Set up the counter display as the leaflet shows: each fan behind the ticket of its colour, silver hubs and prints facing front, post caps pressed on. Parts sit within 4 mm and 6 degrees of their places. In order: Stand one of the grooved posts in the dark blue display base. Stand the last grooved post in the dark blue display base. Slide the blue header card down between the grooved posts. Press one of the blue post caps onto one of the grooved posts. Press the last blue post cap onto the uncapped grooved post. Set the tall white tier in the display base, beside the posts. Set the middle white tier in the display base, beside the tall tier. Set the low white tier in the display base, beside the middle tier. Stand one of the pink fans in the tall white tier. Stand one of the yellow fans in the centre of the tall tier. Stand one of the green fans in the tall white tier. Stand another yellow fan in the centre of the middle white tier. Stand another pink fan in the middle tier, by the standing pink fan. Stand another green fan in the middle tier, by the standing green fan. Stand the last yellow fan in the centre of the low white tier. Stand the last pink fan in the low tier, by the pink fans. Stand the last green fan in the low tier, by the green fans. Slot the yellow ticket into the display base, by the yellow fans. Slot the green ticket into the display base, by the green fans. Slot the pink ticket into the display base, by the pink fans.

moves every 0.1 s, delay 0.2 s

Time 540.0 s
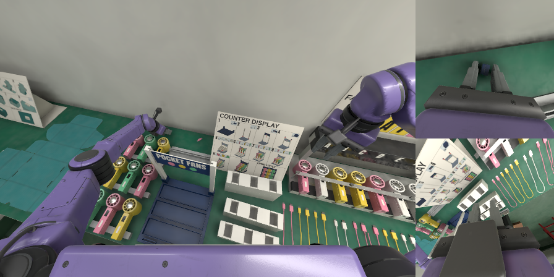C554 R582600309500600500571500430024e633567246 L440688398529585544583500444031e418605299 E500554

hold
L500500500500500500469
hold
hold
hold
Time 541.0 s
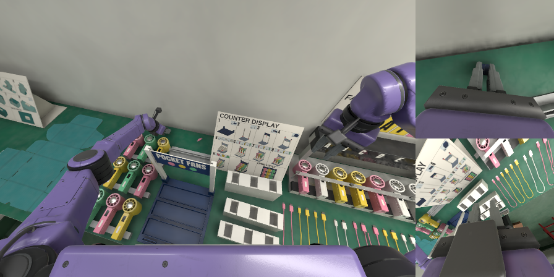C554 R582600309500600500571500430024e633567246 L439687398529585544583500445015e417605298 E500554

L503460482497508503500
L504453472496512505500
L505447463494516506500e457466486
L506445457493518507500
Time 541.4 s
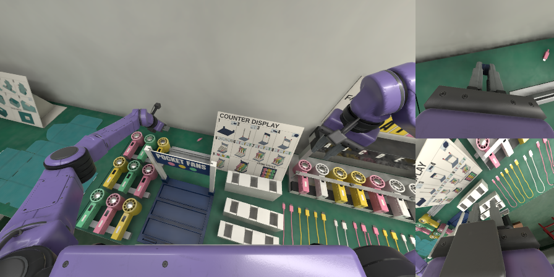C554 R582600309500600500571500430024e633567246 L440674393529587540579502439015e403595296 E500554

L507444454492520506500
L508444452491521506500
L508444451491522506500
L508445451491523505500
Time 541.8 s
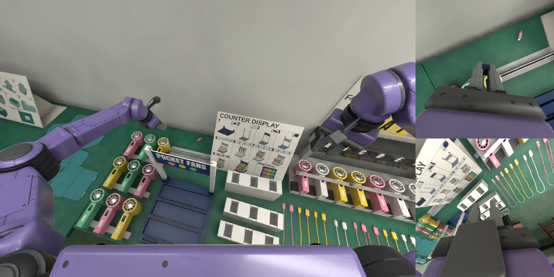C554 R582600309500600500571500430024e633567246 L443655378530592527563502422015e390583290 E500554

L508446450491524504500
L508447448490525503500
L508448447490525503500
L508449446490526502500
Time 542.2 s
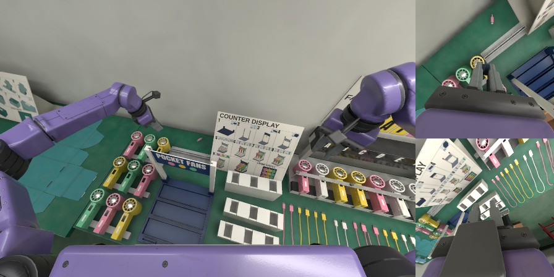C554 R582600309500600500571500430024e633567246 L445636361530595510539497408015e384573285 E500554

L509450444490526501500
L509451443490527500500
L509454442490527499500
L508459444489527498500e496488492
